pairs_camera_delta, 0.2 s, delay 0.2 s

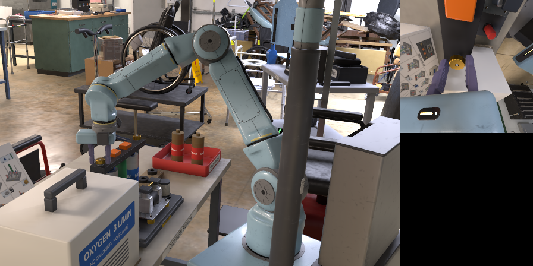R -272 77 1270, -3 95 32, 100 2 5, 34. Base. Camera 735, 4 -95 -32

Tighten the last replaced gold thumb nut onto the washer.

position x=-5 y=-2 z=+6 rotation rx=+1.4 ry=-31.4 rz=-10.7
